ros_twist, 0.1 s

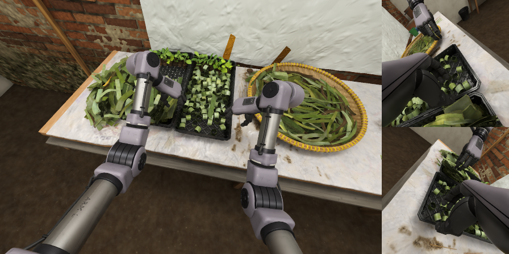R 599 -105 153, 0 0 -100, 18 98 0, 42, tips 15 18 125, 23 76 125, 5 76 125, -11 40 66, -27 38 59. L 631 173 153, 0 -1 -100, -8 100 -1, 35, tips 15 -21 124, 23 -72 125, 5 -71 125, -11 -40 66, -27 -38 60. Base. Head 11 60. Camera 225 13 711, 49 10 -87, 20 -98 0

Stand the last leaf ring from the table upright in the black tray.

finished: true
